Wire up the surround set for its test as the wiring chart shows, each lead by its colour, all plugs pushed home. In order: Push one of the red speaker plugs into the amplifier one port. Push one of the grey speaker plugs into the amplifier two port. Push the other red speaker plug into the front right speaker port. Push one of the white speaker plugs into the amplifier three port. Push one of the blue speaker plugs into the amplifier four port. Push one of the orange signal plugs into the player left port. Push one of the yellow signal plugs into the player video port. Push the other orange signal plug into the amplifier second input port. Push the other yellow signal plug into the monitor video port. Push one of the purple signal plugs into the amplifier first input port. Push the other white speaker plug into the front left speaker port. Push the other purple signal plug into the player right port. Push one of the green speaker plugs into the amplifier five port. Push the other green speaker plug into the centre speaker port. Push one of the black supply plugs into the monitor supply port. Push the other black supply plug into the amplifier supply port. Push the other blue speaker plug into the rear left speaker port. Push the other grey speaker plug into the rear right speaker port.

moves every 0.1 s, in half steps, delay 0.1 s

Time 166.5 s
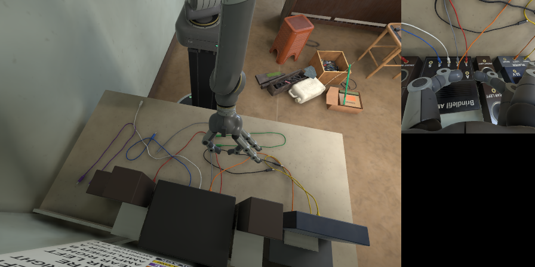C564 R520665308503588452598488484022t500476658i530625657m500522660r470622660e522517385

R400508540510504500500
R402510539510504500500
R406512539510502500500
R409512536510502500500
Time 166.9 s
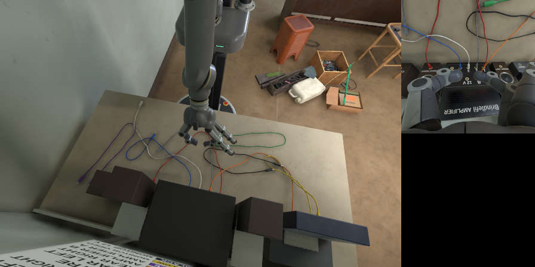C564 R498667317502591459597489480022t500476658i530625657m500522660r470622660e503514386

R411514536510504500500
R411516536508504500500
R411516538508502500500
R409516538508502500500
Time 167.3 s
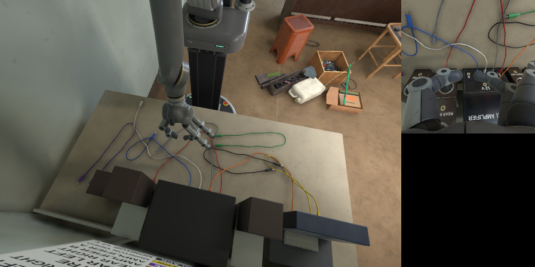C564 R479670325501594465597491478022t500476658i530625657m500522660r470622660e485515389

R402520539510504500500
R398524541510504500500e411522530
R393526544510504500500e414526533
R388528545510504500500e415532537
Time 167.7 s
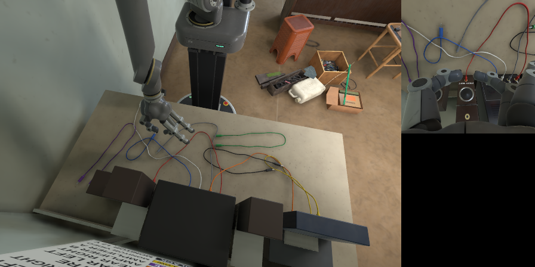C564 R457675334500596472597493475022t500476658i530625657m500522660r470622660e464519395

R388532545510504500500
R390534546510506500500
R390536546510506500500
R393538544510504500500
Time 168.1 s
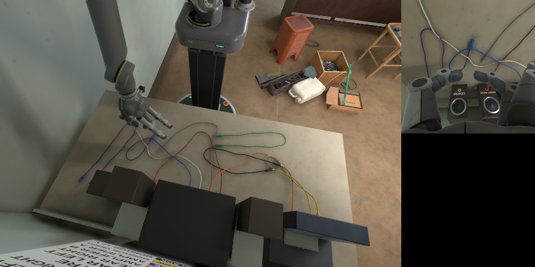C564 R432682344499598480596495472022t500476658i530625657m500522660r470622660e446527404

R400540542510504500500
R409542536508504500500
R423540531508502502500
R434540527506502501500
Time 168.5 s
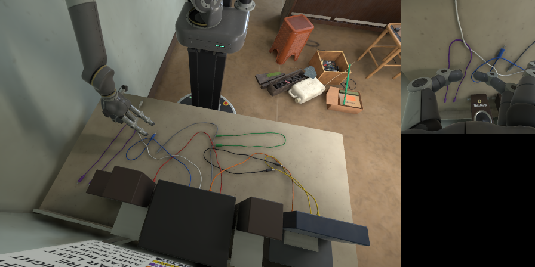C564 R411691353500599487595496469022t500476658i530625657m500522660r470622660e432538411

R445536522506504501500
R456532520
R470520513504502501500
R484510508
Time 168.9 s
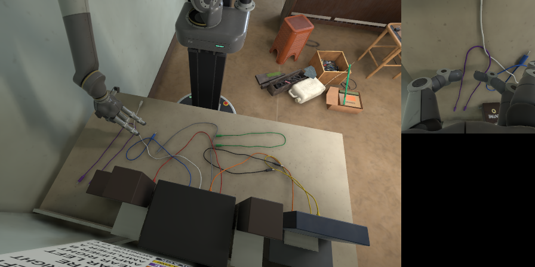C564 R400699358499600490594498467022t500476658i530625657m500522660r470622660e425547413

R492504500
hold
hold
hold
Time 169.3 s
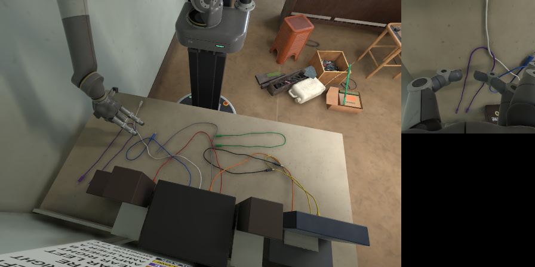C564 R398700359499600491594498467022t500476658i530625657m500522660r470622660e424549413

R500510498
R501522496
R500540492
R499552487
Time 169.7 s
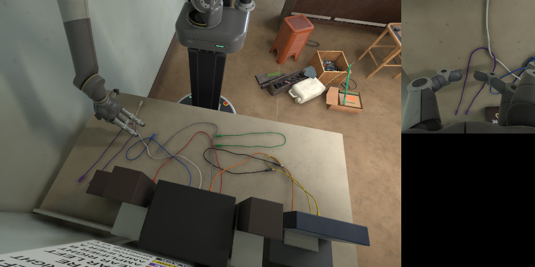C564 R398703358499600491594498467022t500476658i530625657m500522660r470622660e423550412

R500550490
R499538494
R500524500
R502514500
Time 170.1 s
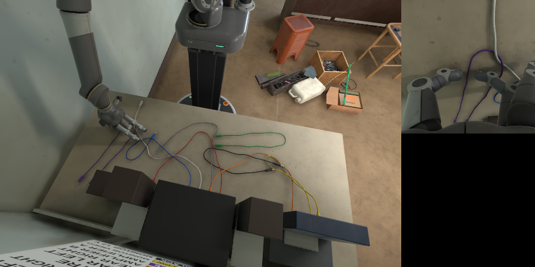C564 R398713356499600491594498467022t500476658i530625657m500522660r470622660e421559407

hold
R500502500
hold
hold
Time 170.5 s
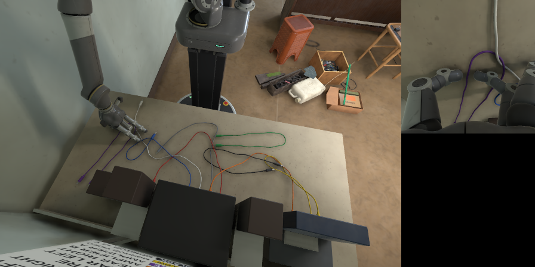C564 R398715356499600491594498467022t500477658i530625657m500522660r470622660e421560406

hold
hold
Rt500503500m500496500r500503497
Rt500504500m500495500
Rt500504500m500495500
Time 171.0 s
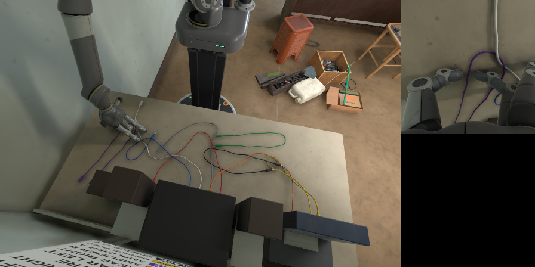C564 R398715356499600491594498467021t500477658i530625657m500521660r470622660e421560406

Rt500504500m500495500
R500502500t500503500m500495500
Rt500503500m500495500
Rt500503500m500495500
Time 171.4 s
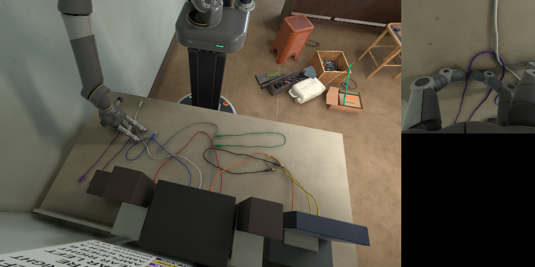C564 R398715356499600491594498467010t500481658i530625657m500515660r470621660e421560406

Rt500504500m500495500
Rt500504500m500495500
Rt500504500m500495500
Rt500504500m500495500
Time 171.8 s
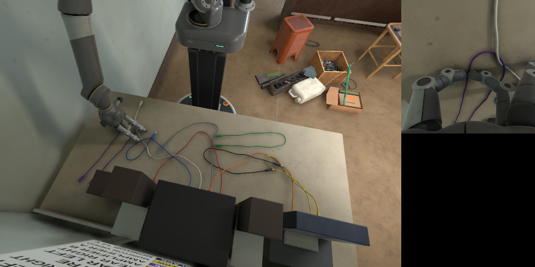C564 R398715356499600491594498467001t500485658i530625657m500509660r470621660e421560406

Rt500504500m500495500
Rt500504500
Rt500500499m500499499
R500502500t500505496i500498502m500490494r500502498
